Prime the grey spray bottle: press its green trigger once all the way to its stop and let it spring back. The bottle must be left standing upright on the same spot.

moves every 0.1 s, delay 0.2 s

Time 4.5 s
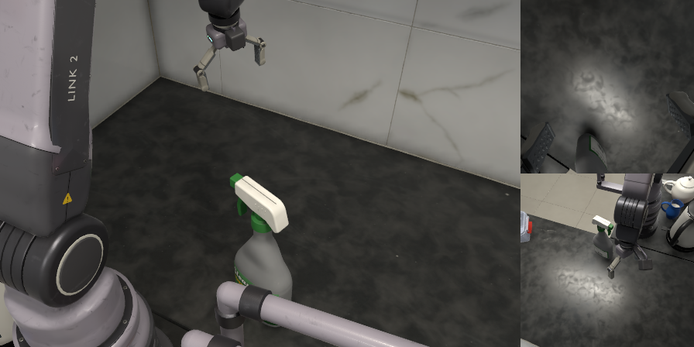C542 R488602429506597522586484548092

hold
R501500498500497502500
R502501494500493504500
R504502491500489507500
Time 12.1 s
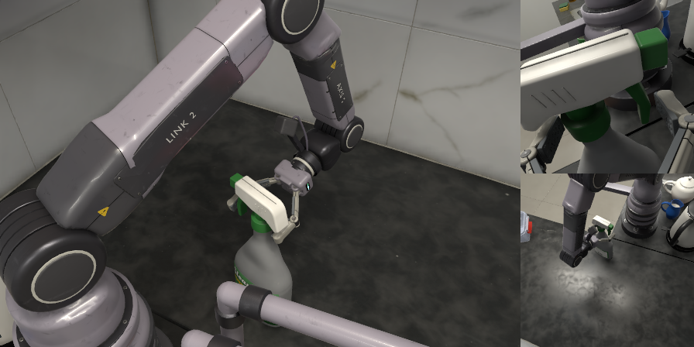C542 R497629373433532433429500570080

R523481523503500497500
R521473521504500496500
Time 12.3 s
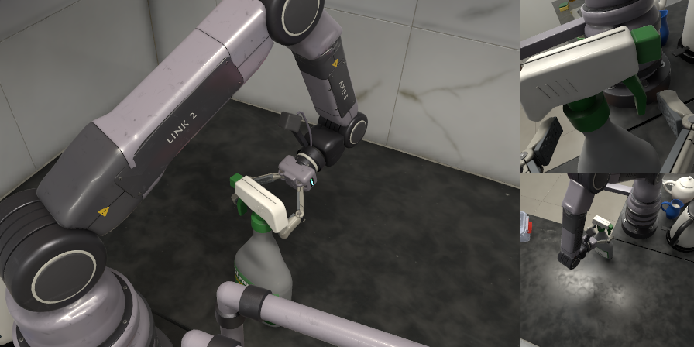C542 R498628375433532433429500570081

R516467516504499496500
R509462510504499496500
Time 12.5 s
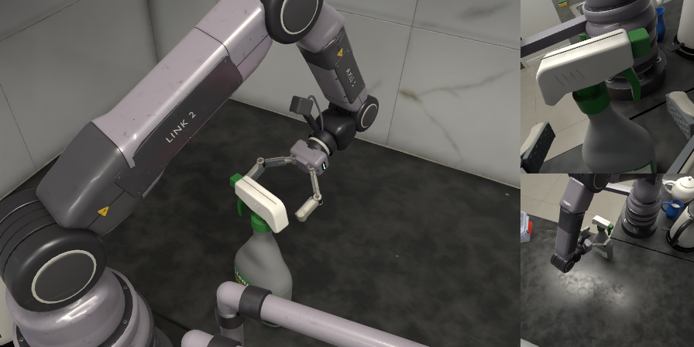C542 R504623381434535434429500570092

R503461504504500497500
R500465500503500498500
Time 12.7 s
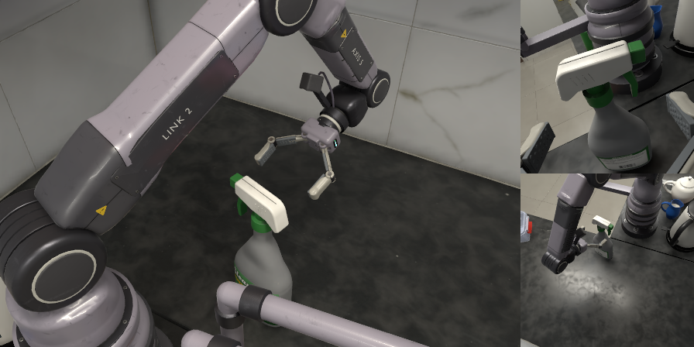C542 R507618384435539434429500570092

R499474498502500498500
R499486499
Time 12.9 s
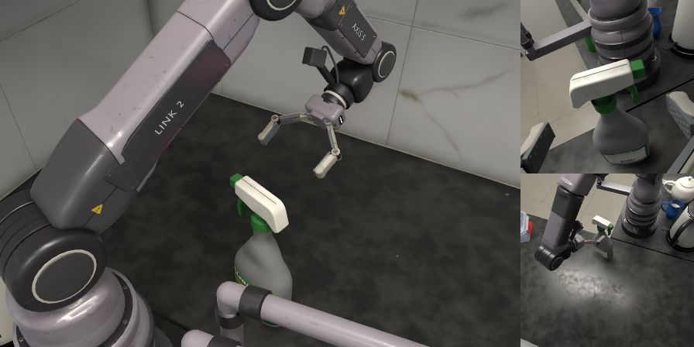C542 R509608386437543436429500570092

R499495499
hold
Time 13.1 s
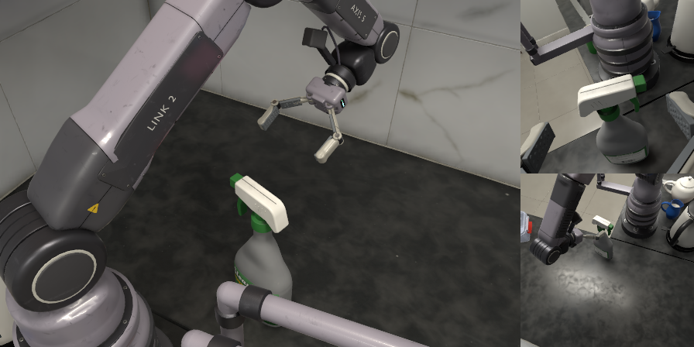C542 R509603385438545436428500570092

hold
hold
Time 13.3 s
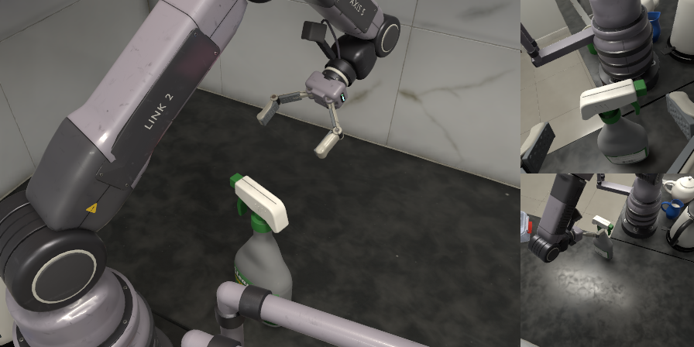C542 R509600385438546437429500570092

hold
hold
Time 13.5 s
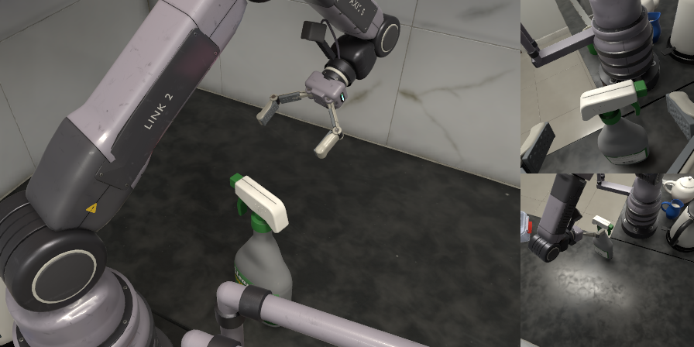C542 R508600385438546436429500570092

hold
hold
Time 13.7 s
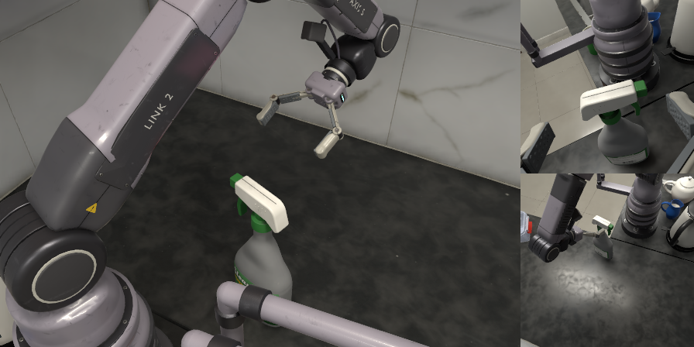C542 R508600385438546436429500570092

hold
hold
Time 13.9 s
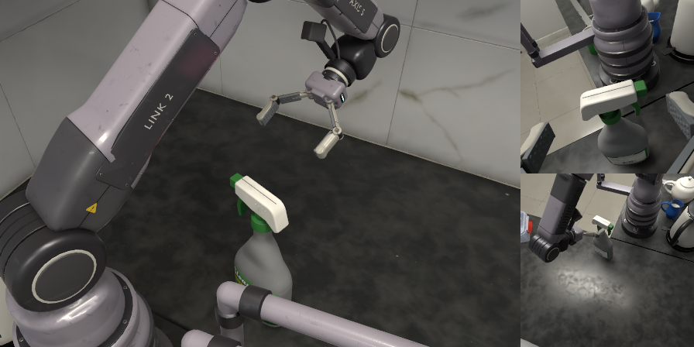C542 R508600385438546436429500570092

hold
hold
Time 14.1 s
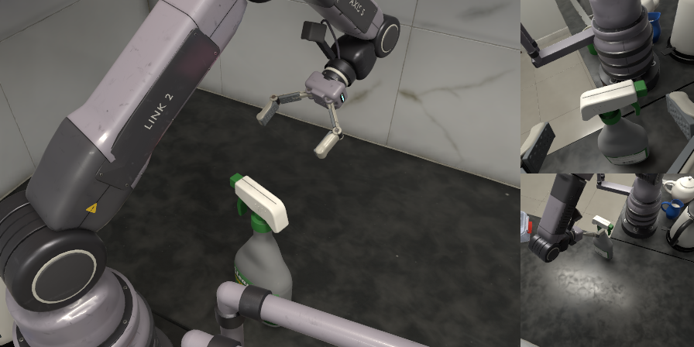C542 R508600385438546436429500570092

done
